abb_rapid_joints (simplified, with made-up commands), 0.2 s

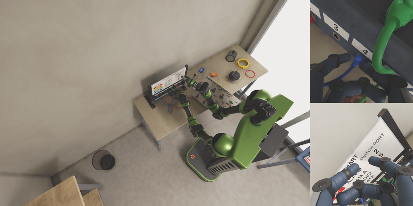R joints -15 20 128 -4 -53 143, 674 -131 1272, 87 -24 -42, -47 -60 -65, 0, tips 0 -12 146, 12 21 146, -12 -22 98. L joints -29 30 60 -164 21 -66, 763 -101 918, 75 7 -65, 30 -92 25, 0, tips 0 5 143, 12 -26 146, -12 21 97. Torso joints 648. Base. Camera 189 652 2552, 34 -29 -89, -71 -70 -5
T_ROB_R: MoveAbsJ [-15.4,20.0,128.2,-4.4,-53.0,142.6], v10, fine, tool0;
T_ROB_R: g_MoveTo 0.0;
T_ROB_R: Set_thumb [0.0,-12.3,145.8];
T_ROB_R: Set_index [11.5,20.8,146.4];
T_ROB_R: Set_middle [-11.5,-21.7,97.6];
T_ROB_L: MoveAbsJ [-28.9,29.9,60.3,-164.0,20.8,-66.3], v10, fine, tool0;
T_ROB_L: g_MoveTo 0.0;
T_ROB_L: Set_thumb [0.0,4.9,143.0];
T_ROB_L: Set_index [11.5,-26.4,146.4];
T_ROB_L: Set_middle [-11.5,21.5,97.3];
Set_torso [648.1];
Set_base [0.0,0.0,0.0];

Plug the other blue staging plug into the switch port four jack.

T_ROB_R: MoveAbsJ [-15.3,20.1,127.9,-4.2,-52.8,142.6], v20, fine, tool0;
T_ROB_R: Set_thumb [0.0,-12.2,145.8];
T_ROB_R: Set_index [11.5,20.9,146.3];
T_ROB_R: Set_middle [-11.5,-22.0,96.8];
T_ROB_L: MoveAbsJ [-28.8,30.6,59.0,-163.8,20.4,-66.6], v30, fine, tool0;
T_ROB_L: g_MoveTo 21.6;
T_ROB_L: Set_thumb [0.0,32.9,151.0];
T_ROB_L: Set_index [11.5,-37.4,146.4];
T_ROB_L: Set_middle [-11.5,21.6,97.0];
Set_base [-0.1,0.0,0.0];
